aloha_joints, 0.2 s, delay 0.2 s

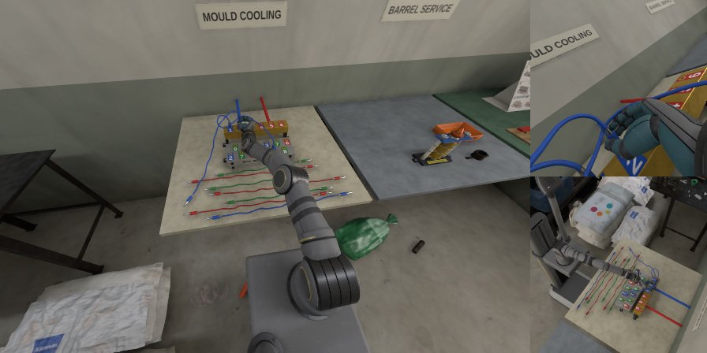R joints -1 79 32 42 19 -31 39, 811 153 144, 80 59 -10, 60 -80 1, 13, tips 12 26 104, 20 51 105, 6 52 105. Torso joints 558. Base. Head -9 52. Camera 13 146 674, 62 -9 -78, -15 -99 0
[-0.025, 1.377, 0.550, 0.729, 0.333, -0.537, 0.678, 0.16, 0.012, 0.026, 0.104, 0.020, 0.051, 0.105, 0.006, 0.052, 0.105, 0.558, 0.000, 0.000, 0.000, -0.149, 0.899]

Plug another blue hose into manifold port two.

[-0.028, 1.361, 0.552, 0.730, 0.363, -0.529, 0.652, 0.29, 0.013, 0.021, 0.104, 0.019, 0.060, 0.105, 0.005, 0.057, 0.105, 0.558, 0.000, 0.000, 0.000, -0.149, 0.899]
